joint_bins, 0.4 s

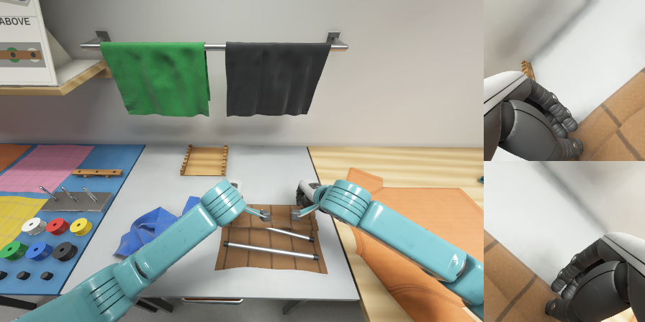R joints 40 41 -49 123 17 -85 58, 486 -182 790, 3 0 -100, 100 -1 3, 10, tips 15 34 125, 21 60 125, 4 59 125. L joints 38 7 -51 109 -5 -96 51, 487 20 789, 3 0 -100, -100 0 -3, 9, tips 15 -35 124, 21 -59 125, 4 -59 125. Torso joints 233. Base. Head 0 45. Camera 180 0 1289, 71 0 -71, 0 -100 0

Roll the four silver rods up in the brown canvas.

136 125 126 116 132 133 125 26 128 128 128 128 128 128 128 128 128 134 126 132 117 132 134 125 1 129 124 127 127 131 127 128 129 128 128 128 128 128 128 128
